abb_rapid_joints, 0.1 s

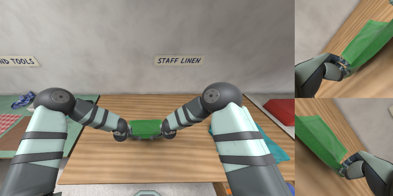R joints 119 1 29 114 34 24 11, 476 -98 899, -8 -4 -100, 100 0 -8, 0, tips 12 37 103, 14 50 105, 3 49 104, -10 45 102. L joints 114 14 40 118 47 30 10, 464 118 907, -6 -1 -100, -100 -7 6, 0, tips 15 -37 103, 25 -47 105, 3 -48 104, -11 -44 102. Torso joints 795. Base. Head 0 42. Camera 139 0 1535, 74 0 -67, 0 -100 0
T_ROB_R: MoveAbsJ [119.0,0.5,29.0,113.7,33.7,24.0,11.1], vmax, fine, tool0;
T_ROB_R: g_MoveTo 0.0;
T_ROB_R: Set_thumb [12.2,36.6,102.8];
T_ROB_R: Set_index [14.0,49.6,105.4];
T_ROB_R: Set_middle [3.0,48.9,104.3];
T_ROB_R: Set_ring [-10.2,44.7,102.4];
T_ROB_L: MoveAbsJ [114.3,14.4,39.9,118.3,46.8,30.4,9.8], vmax, fine, tool0;
T_ROB_L: g_MoveTo 0.0;
T_ROB_L: Set_thumb [15.0,-36.9,102.9];
T_ROB_L: Set_index [25.0,-47.3,104.9];
T_ROB_L: Set_middle [3.5,-48.4,103.9];
T_ROB_L: Set_ring [-10.7,-44.3,102.3];
Set_torso [795.3];
Set_base [0.0,0.0,0.0];
Set_head [0.0,42.0];

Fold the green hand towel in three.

T_ROB_R: MoveAbsJ [119.5,1.1,28.9,109.7,32.4,19.2,7.9], vmax, fine, tool0;
T_ROB_R: Set_thumb [16.5,60.7,89.8];
T_ROB_R: Set_index [16.4,31.8,97.9];
T_ROB_R: Set_middle [3.6,42.8,101.7];
T_ROB_R: Set_ring [-10.2,44.6,102.2];
T_ROB_L: MoveAbsJ [115.2,15.1,40.1,114.4,45.3,25.6,5.7], vmax, fine, tool0;
T_ROB_L: Set_thumb [15.9,-59.9,90.3];
T_ROB_L: Set_index [17.0,-33.2,98.5];
T_ROB_L: Set_middle [4.1,-42.3,101.6];
T_ROB_L: Set_ring [-10.7,-45.1,102.3];
